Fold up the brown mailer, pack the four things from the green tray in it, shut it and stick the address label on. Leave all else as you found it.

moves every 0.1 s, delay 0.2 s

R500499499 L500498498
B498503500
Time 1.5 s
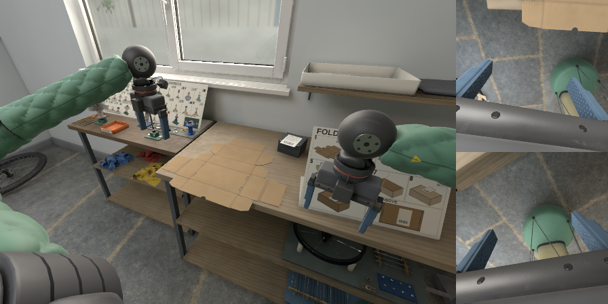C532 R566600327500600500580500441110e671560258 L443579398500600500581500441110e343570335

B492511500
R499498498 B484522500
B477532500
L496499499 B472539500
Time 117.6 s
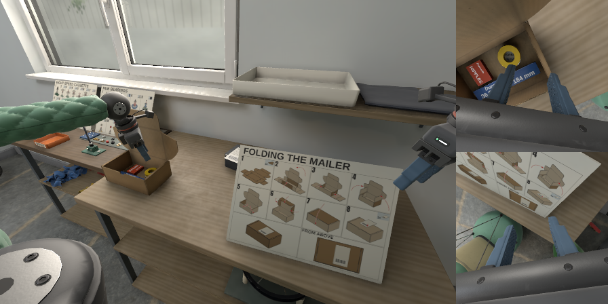C532 R591569321490597521593502536048e682553227 L424609412519597517545506411048e328553309

B468541522
B465545524
B462549527
B459552528
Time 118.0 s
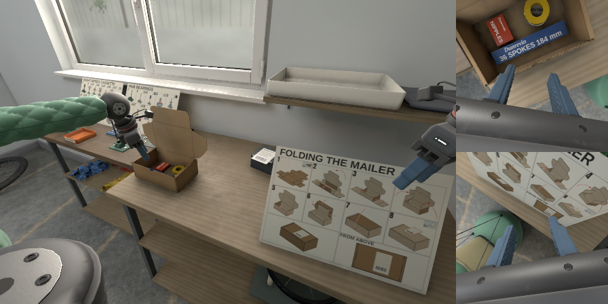C532 R591569321490597521593501536048e684553227 L425610412519597517545506411048e329553308

B458553529
B459552528
B460551528
L502498499 B463548526
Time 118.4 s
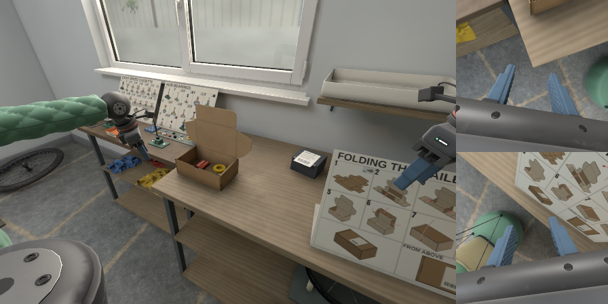C532 R592568321490597521593501536048e684554227 L425610412520597517545506411048e330553309

B466544524
B471538521
B475532518
B481525513
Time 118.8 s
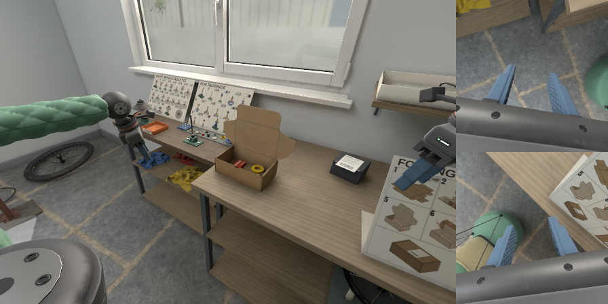C532 R592569321490597521593501536048e685554226 L426610412520597517545506411048e331553309

B487517509
B493508505
hold
hold
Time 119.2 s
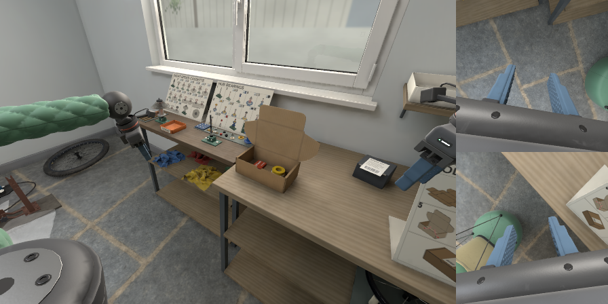C532 R593568321491597521593501536048e686554226 L427610412520597517545506411048e332553310

hold
hold
hold
hold
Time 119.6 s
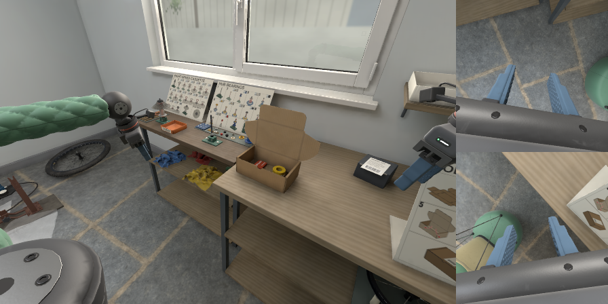C532 R592569321490597521593502536048e684554227 L426610412519597517545506411048e330553309

hold
R501501517500502500500 L521492510500502500500
R500503537500503500500 L540486521499504500500
R500505547500503500500 L549485527499505500500
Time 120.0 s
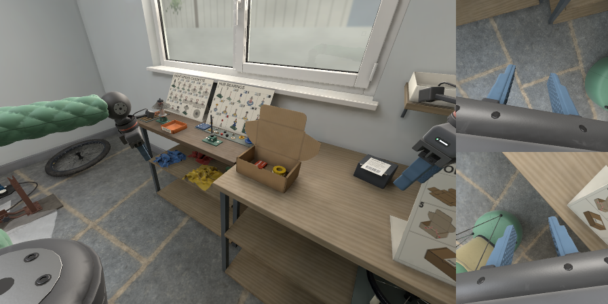C532 R592569324491597522594501535048e684554230 L429608414520597517544506410048e332553313

R500504546501504500500 L549484526499505500500
R499502543501504500500 L548482523499505500500
R499502542501504500500 L549481523500505499500
R499503543501504500500e484500533 L548482524500505499500
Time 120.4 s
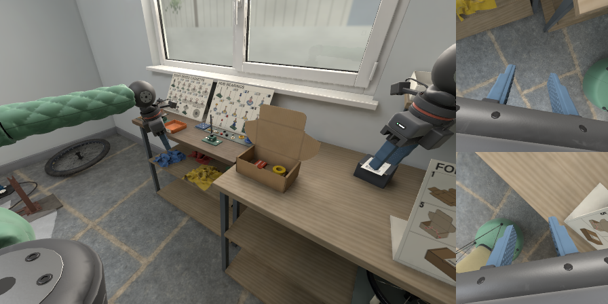C532 R592571343492597521595502530048e678555243 L449603425521597512537504407048e343558334

R500503545501504500500e482499534 L549482525500505500500
R500503545501504500500e481500534 L549483525499505500500
R500503545502504500500e481500532 L549483525499504499500
R499503544502504500500e480501532 L548483524500504499500e546506544
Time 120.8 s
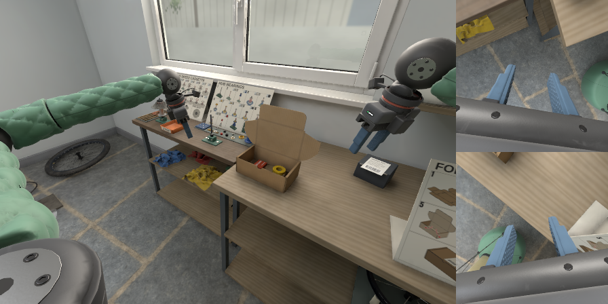C532 R591573363493597522597502525048e671554256 L470596436522597510530503405048e359562355

R499503544501504500500 L548482524500505500500e548503542
R499502543501504500500 L547482524500505500500
R500502544501504500500 L548483524499505500500
R500502545502503500500 L549483525499505500500
